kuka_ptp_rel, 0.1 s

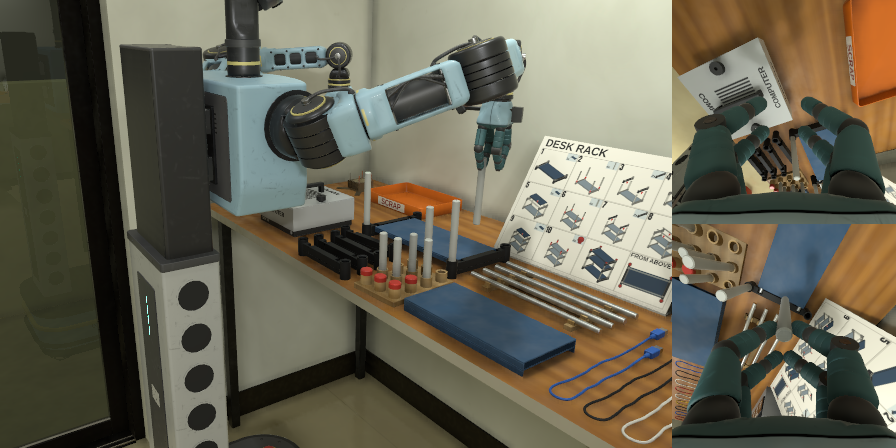R joints 116 34 -109 79 112 -91 14, 534 -181 1018, -2 1 -100, 89 46 -2, 11, tips 19 -13 131, 19 14 131, -19 7 128, -19 -9 128. L joints 117 63 -107 103 -77 94 18, 463 301 1000, 0 0 -100, 94 -35 0, 34, tips 19 25 131, 19 -25 131, -19 -25 131, -19 25 131. Torso joints 643. Base. Camera -438 -1070 1297, 52 80 -31, 84 -54 1

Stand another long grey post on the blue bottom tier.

R: PTP_REL {A1 -1.81, A2 -2.50, A3 -0.48, A4 -5.72, A5 0.25, A6 0.42, A7 -1.03}
R: GRIP(0.0)
L: PTP_REL {A1 0.03, A2 0.03, A3 0.01, A4 0.05, A5 0.01, A6 0.03, A7 0.03}
L: GRIP(34.5)
